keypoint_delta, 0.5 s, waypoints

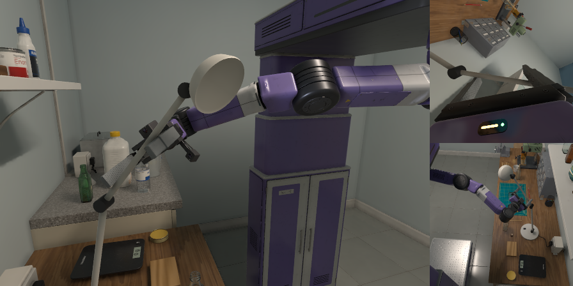R -152 133 414, -24 16 -96, 79 -54 -29, 110. Camera 589, 0 22 98, 100 0 0

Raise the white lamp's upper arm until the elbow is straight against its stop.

R508502500496491499509511501
